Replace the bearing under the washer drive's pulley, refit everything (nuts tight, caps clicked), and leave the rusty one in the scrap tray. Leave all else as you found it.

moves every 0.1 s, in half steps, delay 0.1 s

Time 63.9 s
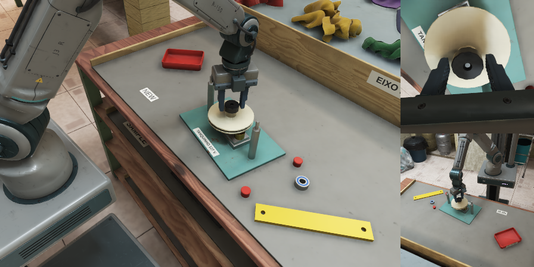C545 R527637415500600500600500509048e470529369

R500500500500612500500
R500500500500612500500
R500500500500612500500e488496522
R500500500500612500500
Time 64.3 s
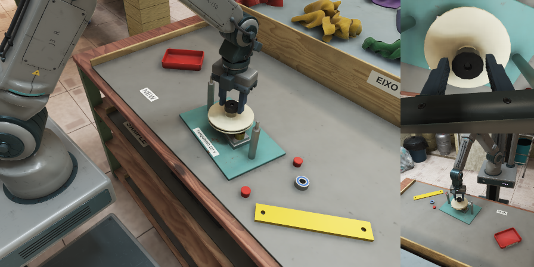C545 R527637415500600500573500432048e467527376

R499500498501612502500
R500500500500612500500
R500500500500612500500
R500498500500612500500
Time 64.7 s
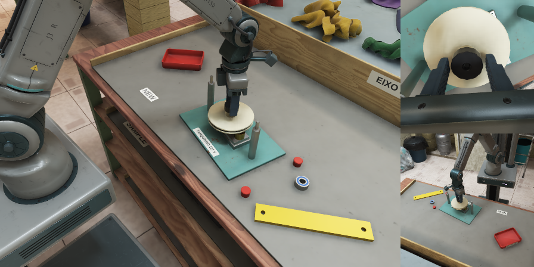C545 R527637415500600500499500400048e464527382

R500500500502612499500
R500500500502610499500
R500500500500610500500
R500500500501612502500
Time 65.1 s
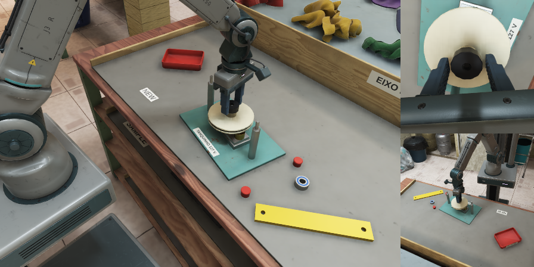C545 R527637415500600500426500433048e461527388

R500500500500612500500
R500500500500612500500e490502524
R500500500500612500500
R501500498500612500500
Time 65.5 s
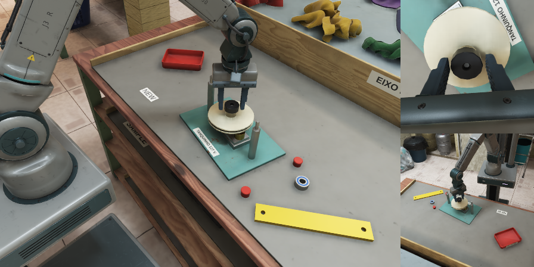C545 R527637415500600500402500521048e458527395

R500500500500612500500
R498500501500612500500
R500500500500604500500
R500500500500566500500
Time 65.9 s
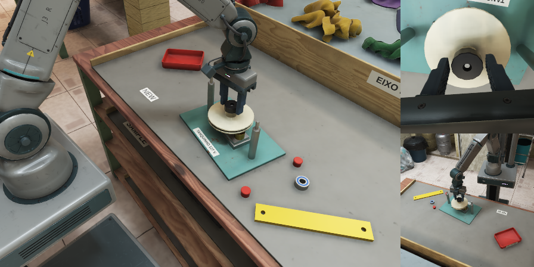C545 R527637415500600500441500580048e456528401

hold
hold
R500500500500500500460
R500500500500500500460
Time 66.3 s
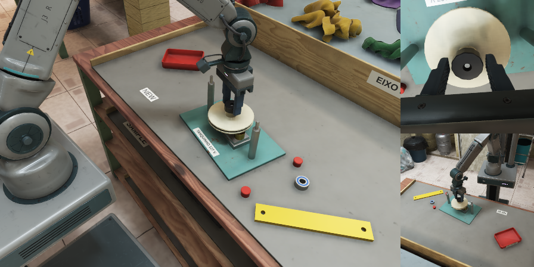C545 R527637415500600500457500590046e455529403

R500500500500500500460
R500500500500498500490
R500500500500492500490
R500500500500456500490
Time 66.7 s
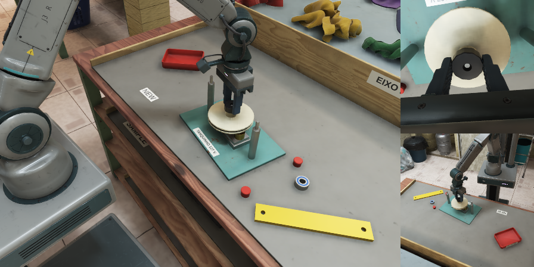C545 R527637415500600500455500589039e455529403

R500500500500416500500
R500500500500398500500
R500500500500394500500
R500500500500394500500e515494464
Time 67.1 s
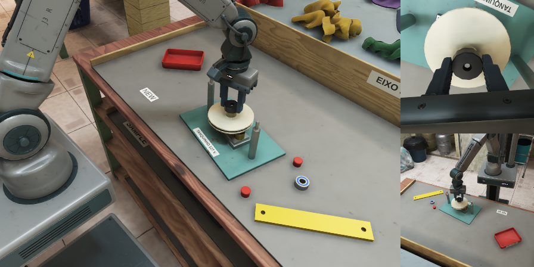C545 R527637415500600500413500550039e457528399

R500500500500394500500
R500500500500394500500
R500500500499394498500
R500500500499394498500
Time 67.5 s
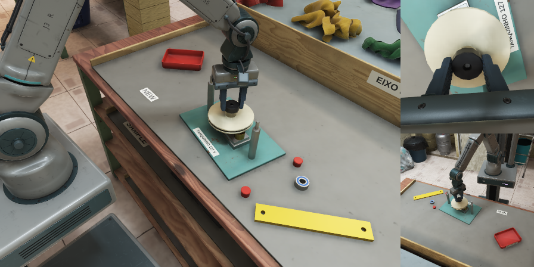C545 R527637415500600500407500464039e460527391

R498500501499392498500
R498500501499392498500
R498502501499394498500
R498502501499394498500
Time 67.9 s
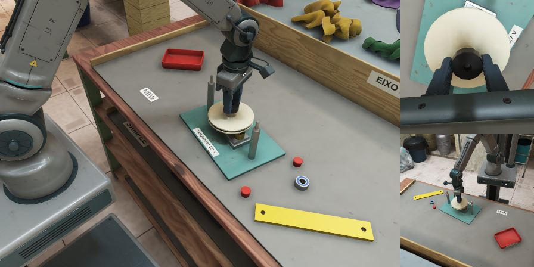C545 R527637415500600500452500412039e462527387

R498502501500394500500
R498502501500394500500
R498502501500394500500e513502467
R498502501500394500500
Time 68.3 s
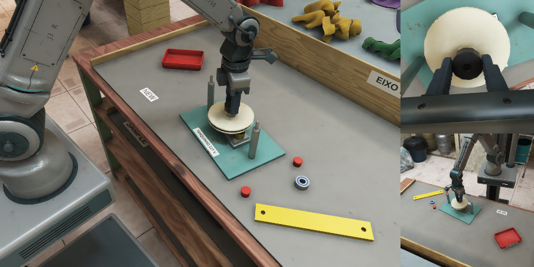C545 R527637415500600500538500407039e465527380

R498502499499394498500
R498502499499394498500
R498502499500394500500
R498502499500392500500
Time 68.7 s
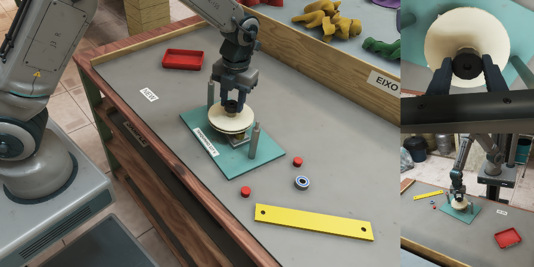C545 R527637415500600500592500461039e468528374

R498502499499392498500
R498502501499394498500
R498502501499394498500
R500502500500394500500e518512463
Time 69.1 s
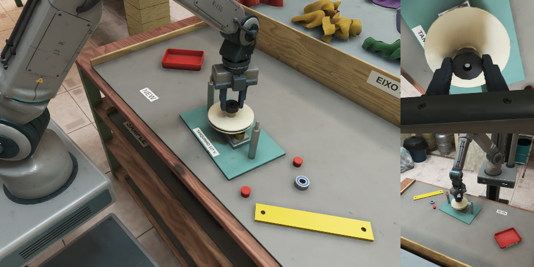C545 R527637415500600500592501539039e471530368

R500502500502394499500
R500502500502394499500
R500502500501394498500
R500502500501394498500
